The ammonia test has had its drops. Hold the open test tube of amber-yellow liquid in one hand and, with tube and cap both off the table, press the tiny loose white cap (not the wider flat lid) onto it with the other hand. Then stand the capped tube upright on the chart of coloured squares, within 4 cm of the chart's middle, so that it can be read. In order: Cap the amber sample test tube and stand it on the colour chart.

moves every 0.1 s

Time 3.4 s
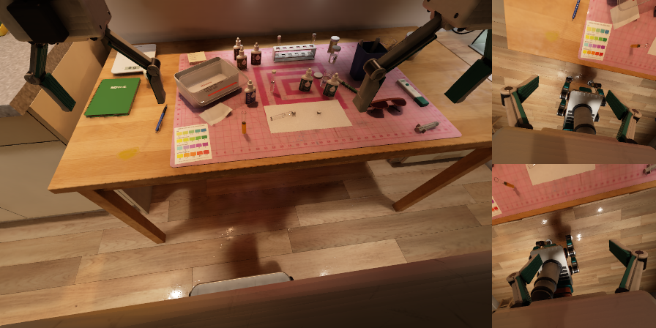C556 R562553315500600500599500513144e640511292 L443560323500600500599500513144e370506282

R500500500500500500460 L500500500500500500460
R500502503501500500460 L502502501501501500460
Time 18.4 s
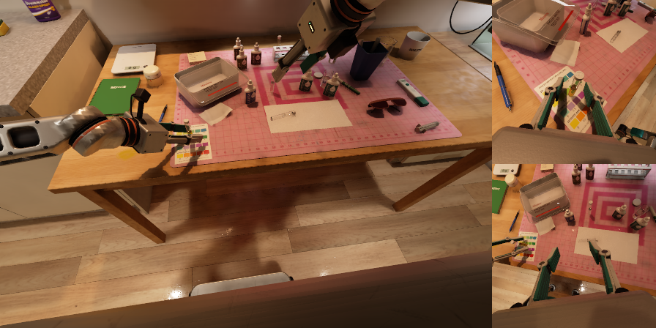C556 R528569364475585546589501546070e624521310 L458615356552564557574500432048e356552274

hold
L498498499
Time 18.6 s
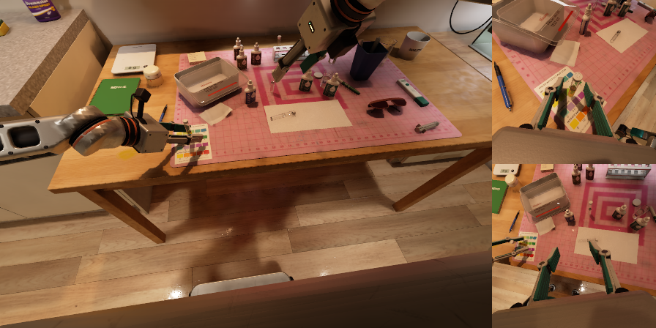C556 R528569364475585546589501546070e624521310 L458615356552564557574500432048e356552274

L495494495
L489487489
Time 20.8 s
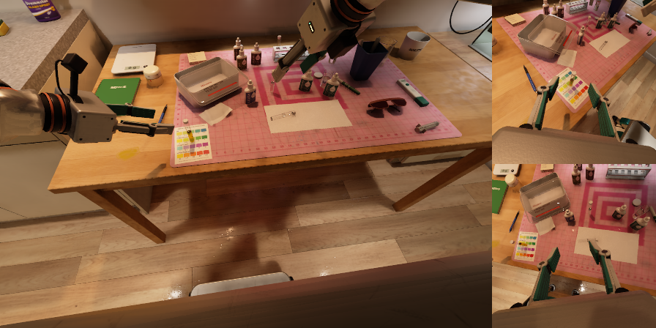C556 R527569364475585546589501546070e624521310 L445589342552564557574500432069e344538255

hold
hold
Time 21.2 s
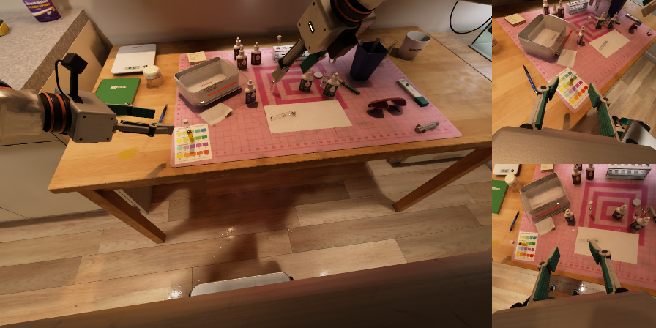C556 R528569364475585546589501546070e624521310 L445589342552564557574500432069e344538255

hold
hold
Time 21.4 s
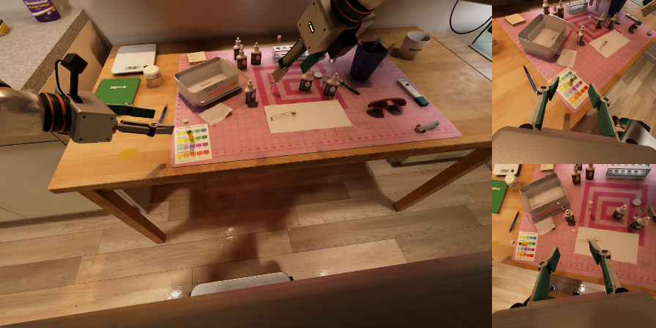C556 R528569364475585546589501546070e624521310 L445589342552564557574500432069e344538255

hold
hold
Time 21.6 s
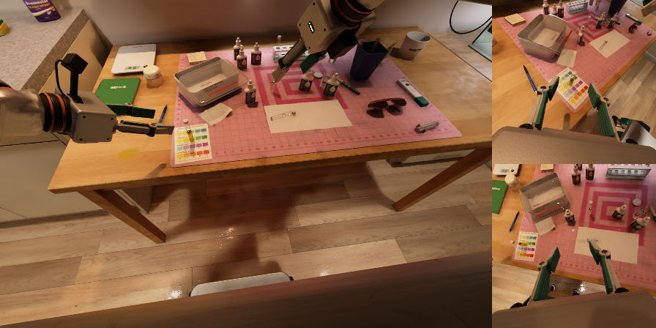C556 R528569364475585546589501546070e624521310 L445589342552564557574500432069e344538255

hold
hold
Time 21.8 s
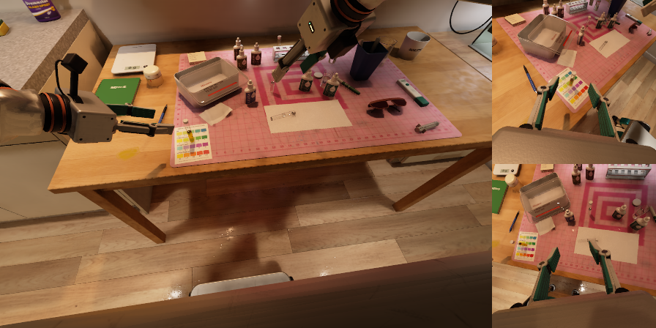C556 R528569364475585546589501546070e624521310 L445589342552564557574500432069e344538255

hold
hold
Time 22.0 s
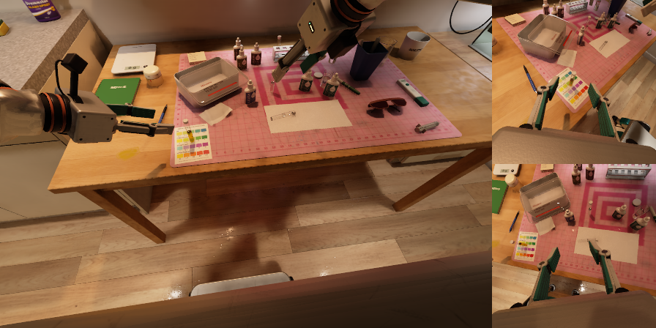C556 R528569364475585546589501546070e624521310 L445589342552564557574500432069e344538255

done
